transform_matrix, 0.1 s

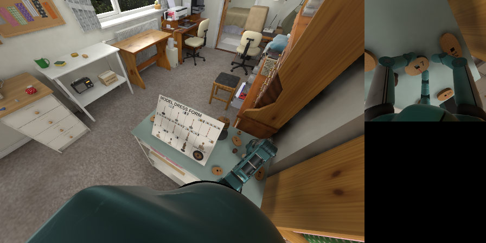R 536 -168 815, -4 -21 -98, -94 -32 11, 41, tips 0 -31 153, 20 12 151, -28 16 152. Base. Head 32 52. Camera 94 40 1532, 52 32 -79, 53 -85 0
matrix: 0.333 -0.942 -0.040 0.536 -0.926 -0.318 -0.205 -0.168 0.181 0.105 -0.978 0.815; gripper: 0.041; thumb: 0.000 -0.031 0.153; index: 0.020 0.012 0.151; middle: -0.028 0.016 0.152
base: 0.000 0.000 0.000
head: 0.558 0.910

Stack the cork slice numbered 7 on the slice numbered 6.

matrix: 0.333 -0.942 -0.041 0.536 -0.925 -0.318 -0.206 -0.168 0.181 0.106 -0.978 0.833; gripper: 0.026; thumb: 0.000 -0.026 0.151; index: 0.020 0.011 0.151; middle: -0.022 0.013 0.151
head: 0.556 0.910
